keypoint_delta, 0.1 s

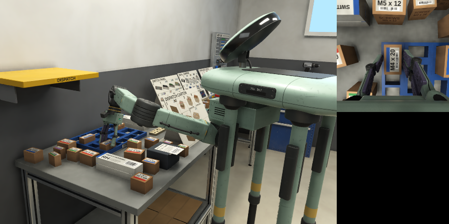R -279 494 1230, -17 94 -30, -87 0 49, 51. Base. Camera 553, 1 26 97, 100 -4 0

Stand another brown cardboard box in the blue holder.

R500493500505500497495500503 B500500500
